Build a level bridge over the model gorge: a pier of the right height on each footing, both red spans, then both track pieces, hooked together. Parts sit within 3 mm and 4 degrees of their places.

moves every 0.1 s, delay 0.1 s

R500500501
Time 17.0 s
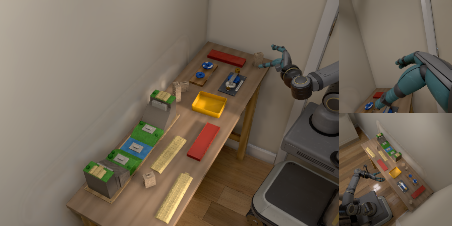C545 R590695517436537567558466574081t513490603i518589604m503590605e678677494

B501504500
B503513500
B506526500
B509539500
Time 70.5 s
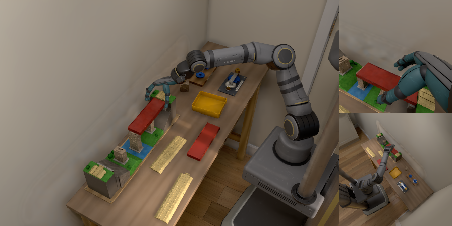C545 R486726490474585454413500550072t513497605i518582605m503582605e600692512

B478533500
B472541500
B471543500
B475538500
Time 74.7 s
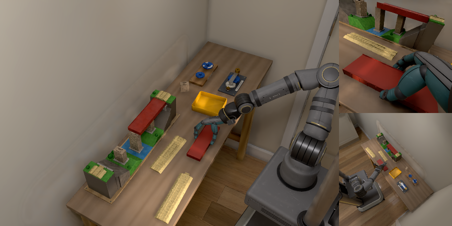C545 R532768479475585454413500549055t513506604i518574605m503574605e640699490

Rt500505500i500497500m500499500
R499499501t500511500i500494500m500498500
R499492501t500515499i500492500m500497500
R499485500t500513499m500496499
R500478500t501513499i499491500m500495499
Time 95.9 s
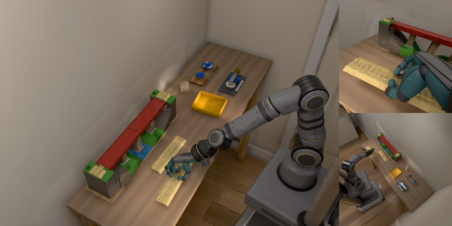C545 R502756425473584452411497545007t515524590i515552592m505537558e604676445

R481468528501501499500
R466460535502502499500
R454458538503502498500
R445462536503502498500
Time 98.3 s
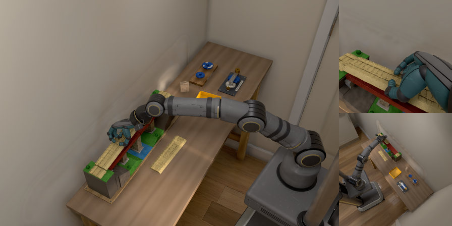C545 R451739449474587458412497548007t515524590i515552592m505537558e565703448

R500501500
R500501500
R501501500
R500501500
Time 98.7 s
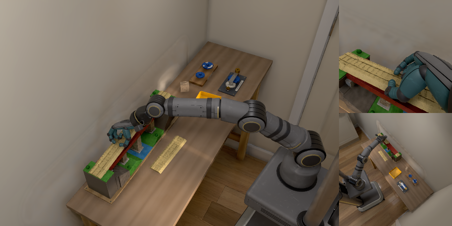C545 R451740449474587458412497548007t515524590i515552592m505537558e565703447

hold
R500501500499500500500
R501502501498500501500
R501503501496500502500
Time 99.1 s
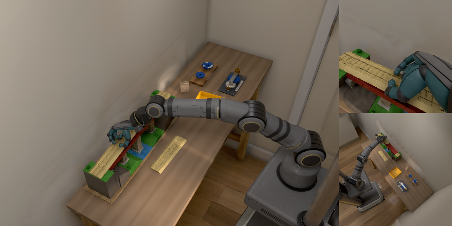C545 R451740449474587458412497548007t515524590i515552592m505537558e565703447

R501504502495500503500t500502500i500498500
R501505502494500503500i500498500
R501505503494500503500t500504501i500496501m500500505
Rt500504501i501496501
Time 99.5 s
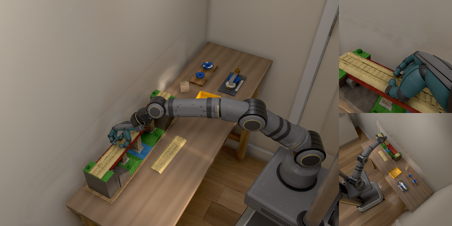C545 R451741449472584454412497548004t515526590i515549591m505536557e566702449

R501502502t500504500i501495500
Rt500504500
Rt499504500i500497499
hold
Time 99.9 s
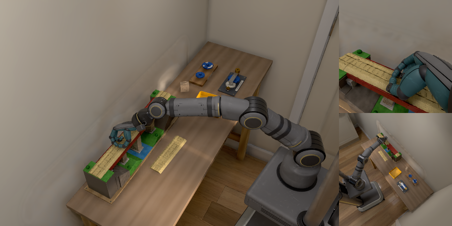C545 R451742449471582451412497548000t515531590i516544592m505536562e566701450

R500499501t499499500i499504500
R500494501t499492500i499510500
R501487501t498486500i498514500
R513481502t499487500
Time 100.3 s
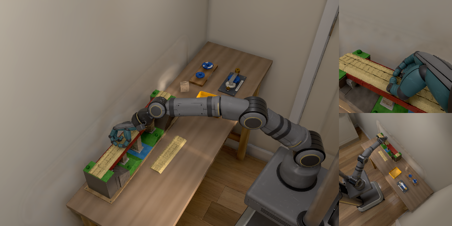C545 R451742449471582451412498548002t515528590i515549592m505536562e566701450

R528480505500501500500t500494500
R545486508500502500500t500499500
R557494511t500501500
R564503513501502500500t500501500
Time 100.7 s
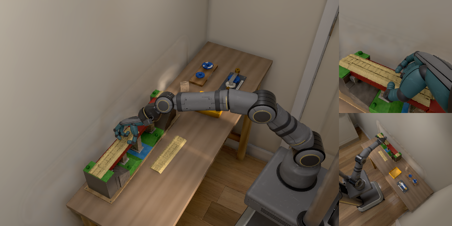C545 R459736450470582451413497549015t514520590i514558592m505536562e572694450

R567510516501502499500
R566518518501502499500
R563524520501502499500
R557533522501502499500
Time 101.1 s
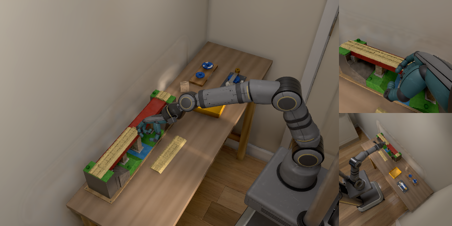C545 R479739455469582452414497551014t514521590i514558592m505536562e589682451

R550540523501503499500
R538547522
R525551520500502498500
R513547515
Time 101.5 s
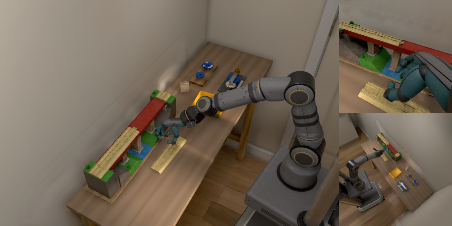C545 R493751461468583454415497553014t514521590i514558592m505536562e599678453

R506539510500501499500
R502526505
hold
hold
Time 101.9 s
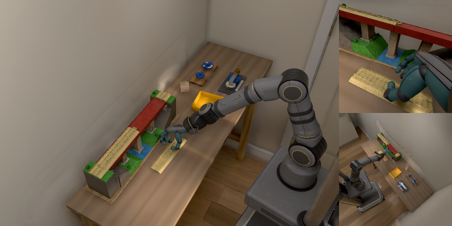C545 R495763464468583454416498554014t514521590i514558592m505536562e596680459

hold
hold
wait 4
R499499500
hold
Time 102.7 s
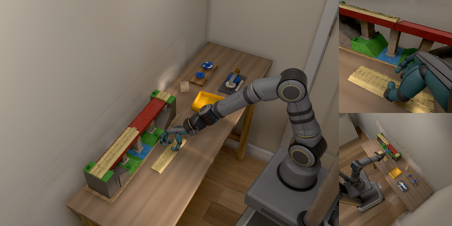C545 R495764464468583454416498554014t514521590i514558592m505536562e595681460

hold
hold
R501505501
R501510501501500500500
R501516501
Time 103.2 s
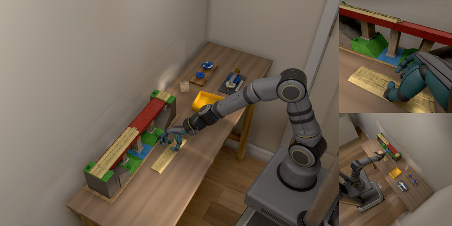C545 R495764464468583454416498554014t514521590i514558592m505536562e595681460

R501518500
R501516500
R501513501
hold
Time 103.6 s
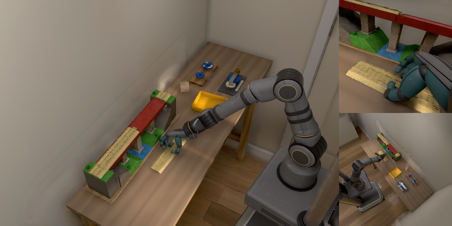C545 R495769464468583455416497554014t514521590i514558592m505536562e593682462

R500504501
hold
hold
hold
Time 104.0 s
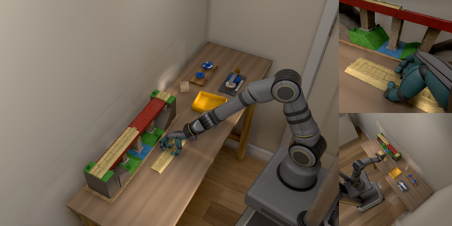C545 R495771464468583455416497554014t514521590i514558592m505536562e592683462

hold
Rt501505500i501495500
hold
Rt500504500i501495500
Ri501495500
Rt499500500i500497500
Rt499499499i500498498m500500499
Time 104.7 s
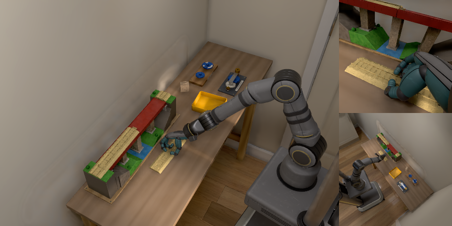C545 R495771464468583455416497554007t515525591i515552592m505536562e592683462

Rm500500498
Rt500502499i500497498m500500497
Ri500497500m500500497
hold
Rm500500498
hold
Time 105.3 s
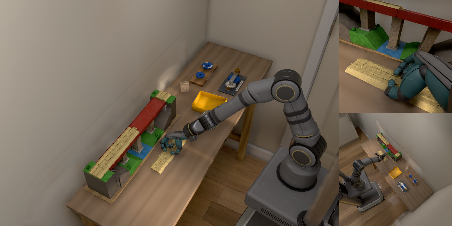C545 R495771464468583455416497554007t515524590i515552592m505537558e592683462

hold
R500497500
R500493500
R500486501
R500481501
R500479501
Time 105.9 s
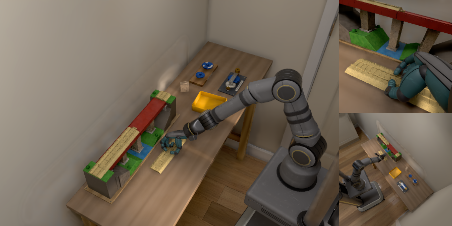C545 R495770464468584455416497554007t515524590i515552592m506537558e593683462

R500481500
R500487500
hold
R501497501
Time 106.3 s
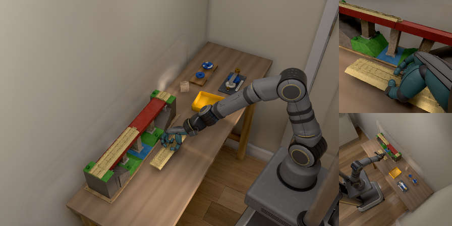C545 R495764464468583455416497554007t515524590i515552592m506537558e596681460

hold
hold
R500499501
hold
hold
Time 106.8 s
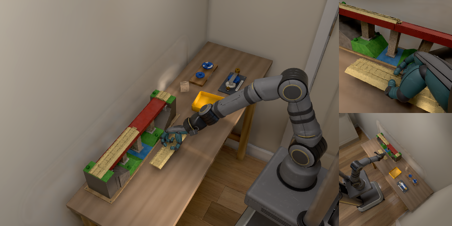C545 R496763464468583455416497554007t515524590i515552592m506537558e596681460

hold
R502499502500503500500
R505499503500507500500
R509498505500513500500
R512496507500518500500
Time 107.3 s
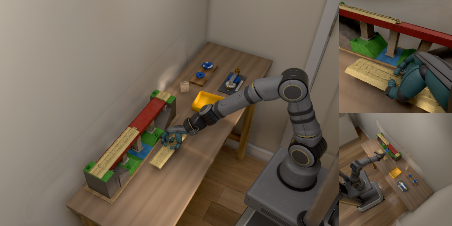C545 R496763465467583456417497556007t515524590i515552592m506537558e596680459

R513495507500518500500
R511494506500517500500
R509493505500515500500
R508492504500514501500
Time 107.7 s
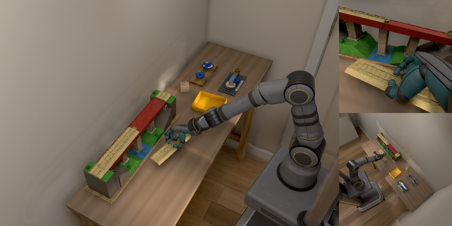C545 R499762467460584462428497570007t515524590i515552592m506537558e599678452

R508492504500513500500
R507492504500513501500
R506491504500513500500
R506491504500512500500
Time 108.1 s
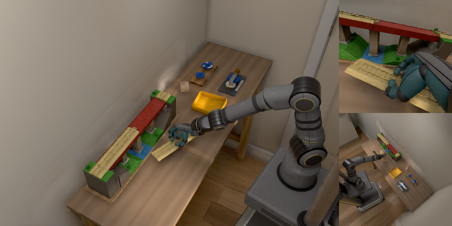C545 R501760468455584468439497579007t515524590i515552592m506537558e600677444

R506490504500513500500
R508488506500517501500
R510485507500521501500
R512481507500525501500
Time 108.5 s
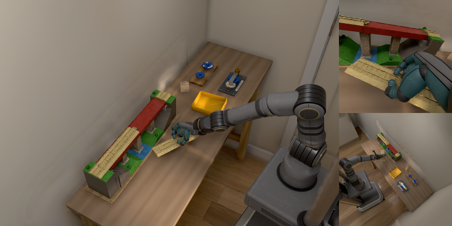C545 R503758469451584475451498587007t515524590i515552592m506537558e601677435

R513479507500526501500t500501500i501496498
R515479508500527501500e509510463
R515481508501527501500e508508473
R516482510501528501500e507506481
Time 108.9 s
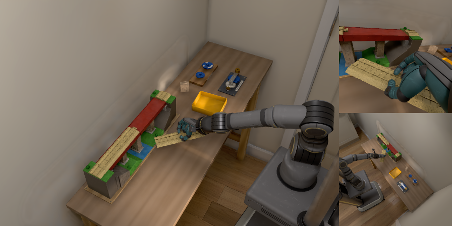C545 R507753472446583488476498597008t515524591i515551592m505537558e604680422

R517484510501528501500e505504489
R519486512500528500500e503502494
R520489513500527500500e501500499
R521494514500527500500e497499503
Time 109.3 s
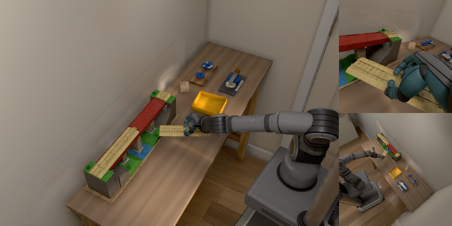C545 R512748475444583505505497600008t515524591i515551592m505537558e606681417

R521501514500527500500e493500505
R519510513501527500500e486502505
R517518511500527500500e479504503
R513525509500527500500e472508501
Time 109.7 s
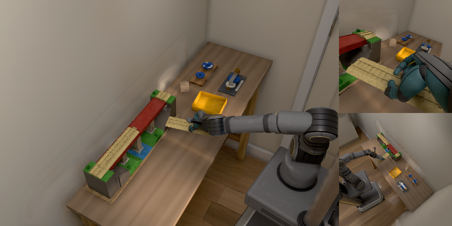C545 R519747480448583521533498594008t515524591i515551592m505537558e604681418

R510531507500527500500e466512499
R507538505500526500500e462516499
R506541503500524500500e461518500
R504540502500518500500e467516502
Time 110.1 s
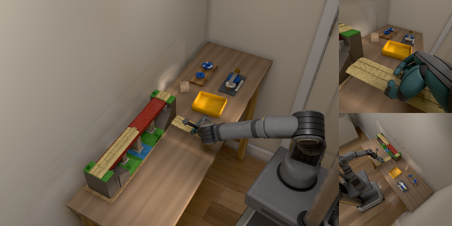C545 R523756482456583535559497581008t515524591i515551592m505537558e595684418

R503536502e474513504
R502528502e483508505
R501519501e489505505
R500513501e493502505
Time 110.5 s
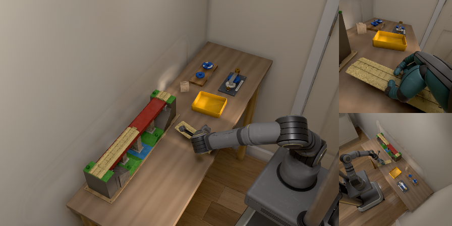C545 R524767483462582542571497571008t515524591i515551592m505537558e586689419

R500509501e496501505
Rt500503499i500498499
hold
hold
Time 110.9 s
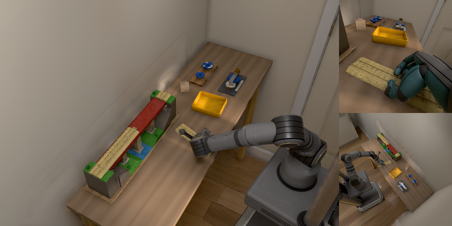C545 R524771483462582542571497571008t515524591i515551592m505537558e584690420

hold
Rt500502499i500498499
Rt500501500i500499500
Rt500499500i500501500
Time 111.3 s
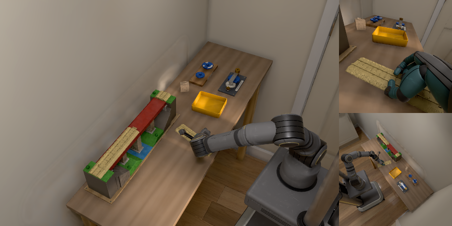C545 R524771483462583542571497571008t515524591i515552592m505537558e584689420

Rt500498500i500502500
Rt500497501i500503500
Rt500496501i500503500
Rt499495501i499503500
hold
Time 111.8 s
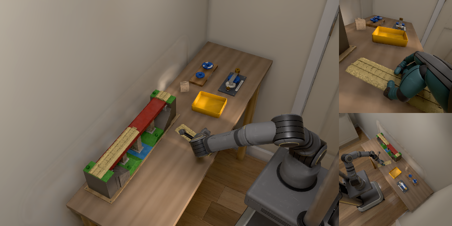C545 R524771483462583542571497571011t515522591i515554592m505537558e584689420

Rt499497500
Rt499498499
R500499501
R500495501500499500500
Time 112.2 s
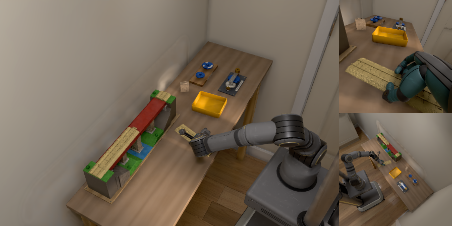C545 R524771483462583541571497571016t515518591i514556592m505537558e584689420

R500490501500496500500e508490509
R500489502500490500500t500502500i500502499m500500502e514485514
R500491502500484500500t500503500m500500503
R499493503500479500500t500503500m500500504
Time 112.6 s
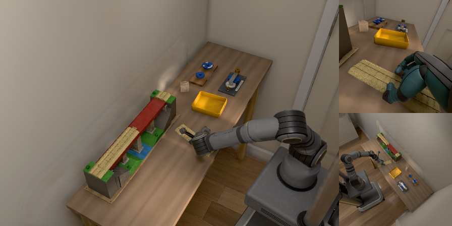C545 R524769483459583539567497575016t514518591i514557592m505536559e586687422

R498494503500476500500
R497495504500474500500
R497495504500474500500
R497496504499473500500
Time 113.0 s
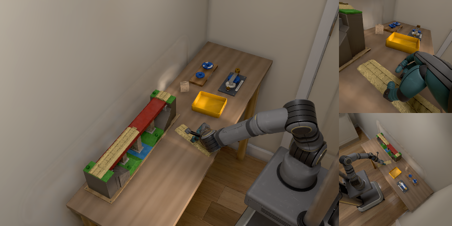C545 R523767484451582528546497589015t514520591i514558591m505536562e593682427

R497496504499474500500
R496496504500473500500
R496496504500474500500
R496496504500473500500
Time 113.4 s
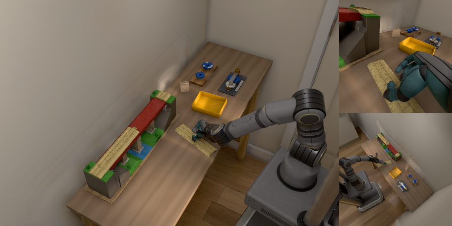C545 R521765484445583513519497598014t514520591i514558591m505536562e600678433

R496496504500473500500
R496495504500473500500
R495495504500474500500
R495495504500474500500
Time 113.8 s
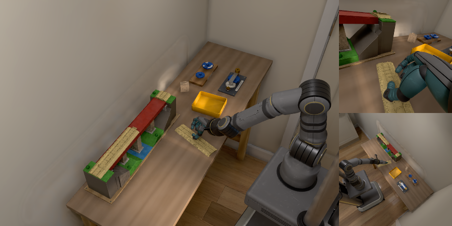C545 R520764485444583497490497599014t514520591i514558591m505536562e606676440

R495495504500474500500
R497496503500478499500
R499497502500483499500
R499497502500487499500
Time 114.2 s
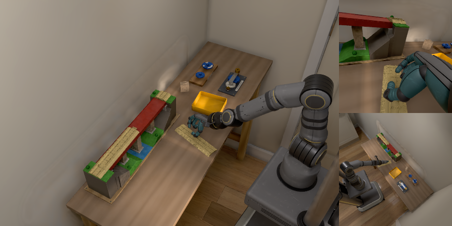C545 R518763485446582483465497594014t514520591i514558591m505536562e609675445

R499497502500489500500
R498497502500489500500
R498498502500489500500
R498498503500488500500
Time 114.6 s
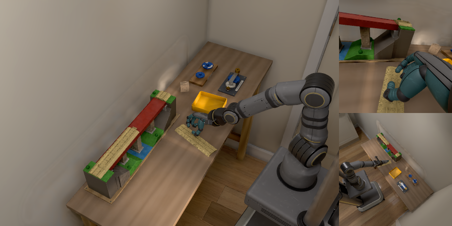C545 R518762486449583477455496589014t514520591i514558591m505536562e609675447

R498498502499488500500
R498498501499487499500
R498497501499484499500
R497497502500480499500
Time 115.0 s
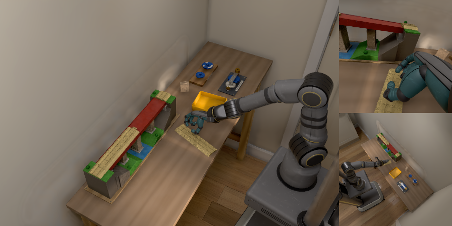C545 R517761486452583471444496583014t514520591i514558591m505536562e608675447

R497496502500477499500
R497495502500475499500
R497494502499474499500
R497493502499473499500
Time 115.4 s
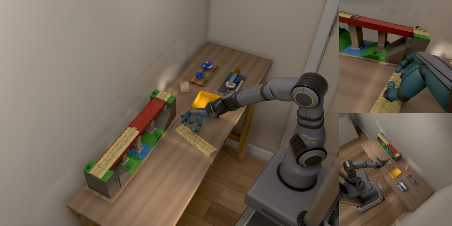C545 R516759486461583461426496567014t514520591i514558591m505536562e604676448

R497493502500473499500
R498493502500473500500e476509511
R498492502500473500500
R499492501500473500500
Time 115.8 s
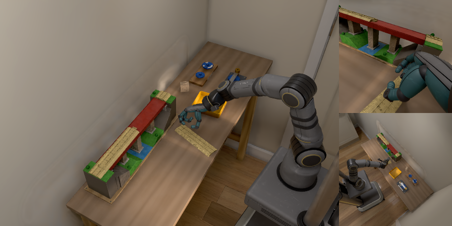C545 R515757486474583451410497543014t514520591i514558591m505536562e597678450

R500492500500474500500
R501493499499474500500
R503494498499474500500
R505496498499473500500
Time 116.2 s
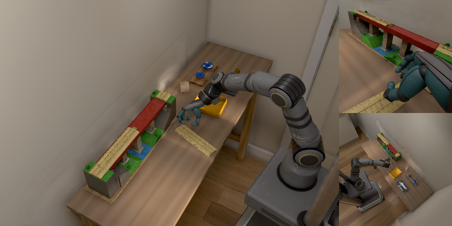C545 R516755486489583446401497516014t514520591i514558591m505536562e590682454

R506498497500473500500
R506500497500473500500
R506502496500473500500
R506503496500474500500
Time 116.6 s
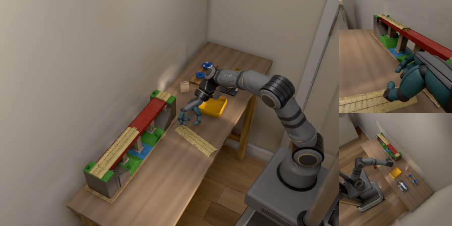C545 R518754485505583445401497487014t514520591i514558591m505536562e584686458

R507505496500474500500
R507506497500474500500
R506507497499473500500
R506508497499473500500
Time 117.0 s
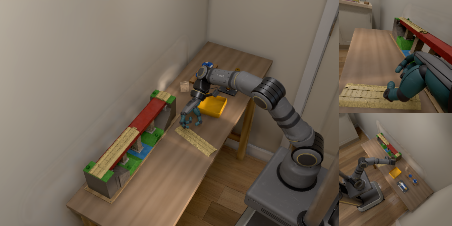C545 R520756484520583449408497460014t514520591i514558591m505536562e579691462

R506510496500474500500
R506512496500475500500
R506516496500480500500
R505520497500486500500
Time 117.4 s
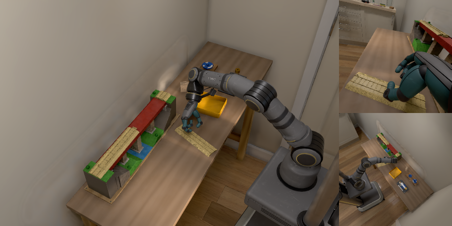C545 R522759483533583456423497436014t514520591i514558591m505536562e574697465

R504518498500492500500
R503512499
hold
hold
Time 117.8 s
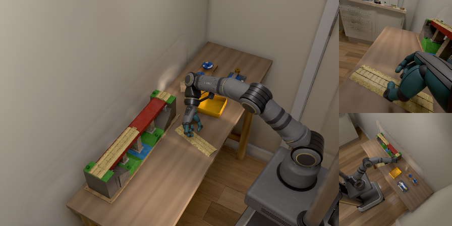C545 R524764482538583459429497429014t514520591i514558591m505536562e571701466

hold
hold
R500504500500502500500
R500509500500503500500
R499514500500503500500
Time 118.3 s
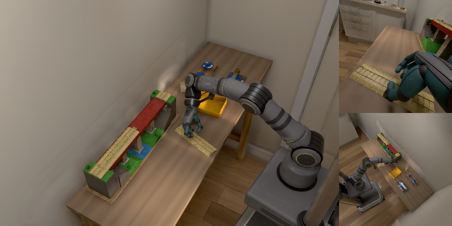C545 R524765482537583459429497430014t514520591i514558591m505536562e571701466

R499517500500503500500
R500516500
R500513500
hold
